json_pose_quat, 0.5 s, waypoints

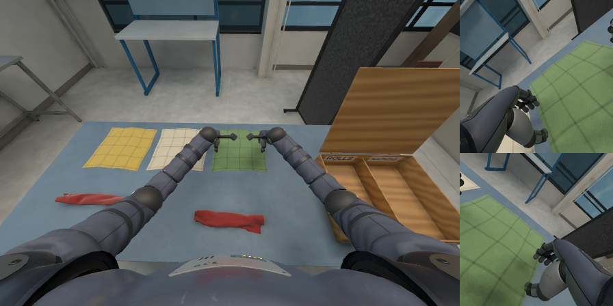R 636 -170 67, 0 0 -100, 100 -1 0, 50, tips 15 14 124, 21 79 126, 4 79 125, -12 79 121, -28 82 110. L 637 69 68, 0 0 -100, -100 1 0, 49, tips 15 -15 124, 21 -79 126, 4 -80 125, -13 -80 122, -28 -81 110. Base. Head 0 54. Camera 124 0 715, 58 0 -81, 0 -100 0
{"right": {"position": [0.636, -0.170, 0.067], "rotation": [0.001, -0.710, -0.705, -0.002], "gripper": 0.050, "thumb": [0.015, 0.014, 0.124], "index": [0.021, 0.079, 0.126], "middle": [0.004, 0.079, 0.125], "ring": [-0.012, 0.079, 0.121], "little": [-0.028, 0.082, 0.110]}, "left": {"position": [0.637, 0.069, 0.068], "rotation": [0.001, -0.702, 0.712, 0.000], "gripper": 0.049, "thumb": [0.015, -0.015, 0.124], "index": [0.021, -0.079, 0.126], "middle": [0.004, -0.080, 0.125], "ring": [-0.013, -0.080, 0.122], "little": [-0.028, -0.081, 0.110]}, "base": [0.000, 0.000, 0.000], "head": [0.000, 0.948]}

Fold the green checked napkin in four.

{"right": {"position": [0.669, -0.173, 0.037], "rotation": [-0.004, -0.709, -0.705, -0.006], "gripper": 0.049, "thumb": [0.015, 0.015, 0.124]}, "left": {"position": [0.670, 0.059, 0.038], "rotation": [0.007, -0.702, 0.712, -0.007], "index": [0.021, -0.079, 0.125], "ring": [-0.013, -0.079, 0.122], "little": [-0.028, -0.082, 0.109]}, "head": [-0.002, 0.948]}
